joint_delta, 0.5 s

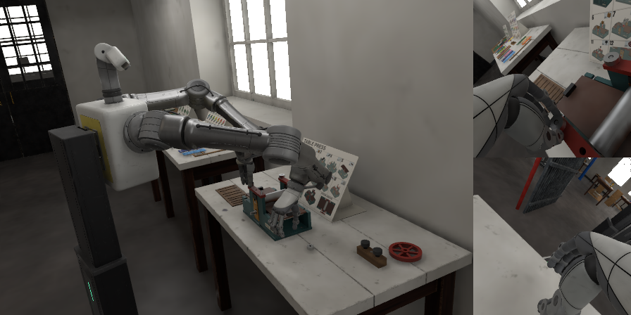R joints 57 66 -89 80 -74 88 23, 453 -401 105, 0 0 -100, -100 5 0, 54, tips 13 16 134, 25 86 135, 7 86 136, -12 87 131. L joints 100 3 -107 72 -95 88 -35, 538 -90 186, 0 1 -100, -55 -83 -1, 16, tips 16 -34 134, 26 -71 136, 5 -61 133, -11 -62 131. Torso joints 850. Base. Camera -387 -1289 794, 56 77 -31, 78 -61 -11

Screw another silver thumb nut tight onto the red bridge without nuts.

R535465470497390530349504t500498500i500501500m500502500r500501500 L522530509542499497495522t498511500i499492499m502479502r500485500 B500500500
